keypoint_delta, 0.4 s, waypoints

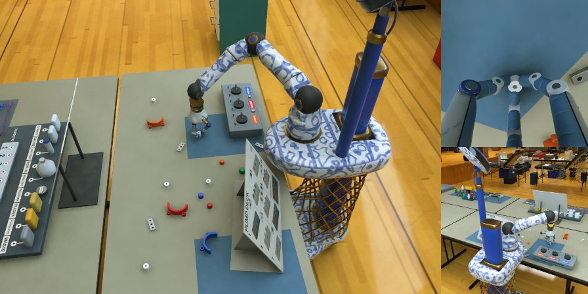R -124 1346 1371, 0 100 0, -99 0 -13, 15, tips 0 -15 145, 14 8 145, -13 7 145. Base. Camera 2166, -1 73 69, 100 1 0

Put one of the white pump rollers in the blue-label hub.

R536457546484501500514501500t500507497i490495495m510495495 B500500500
